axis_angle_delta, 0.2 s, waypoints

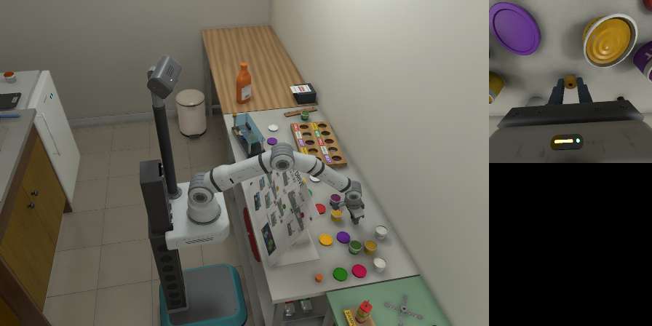R 767 -163 30, 25 1 -97, -7 100 0, 25. Base. Camera -8 -1206 1462, 16 72 -67, 98 -20 1

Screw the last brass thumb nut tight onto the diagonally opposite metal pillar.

position: -0.5 1.4 3.4; rotation: 0.00 0.00 1.00 9.0; gripper: 2.1
base: 0.0 0.0 0.0
